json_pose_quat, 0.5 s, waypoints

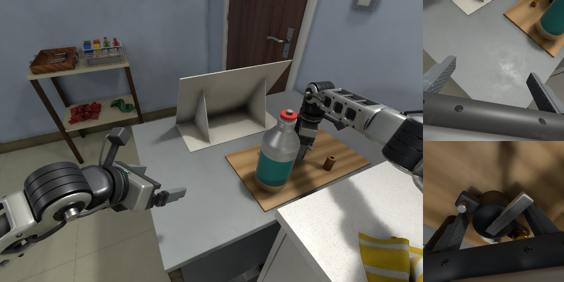R 547 -449 840, 0 0 -100, -83 56 0, 83. L 434 14 949, 50 -54 -67, -73 -68 0, 110. Base. Head -15 40. Camera 122 -22 1310, 74 -20 -64, -26 -97 0
{"right": {"position": [0.547, -0.449, 0.840], "rotation": [0.001, -0.467, 0.885, 0.001], "gripper": 0.083}, "left": {"position": [0.434, 0.014, 0.949], "rotation": [0.163, 0.839, -0.364, 0.371], "gripper": 0.110}, "base": [0.000, 0.000, 0.000], "head": [-0.263, 0.698]}

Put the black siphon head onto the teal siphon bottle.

{"right": {"position": [0.547, -0.449, 0.848], "rotation": [0.001, -0.477, 0.879, 0.001], "gripper": 0.043}, "left": {"position": [0.434, 0.014, 0.950]}}
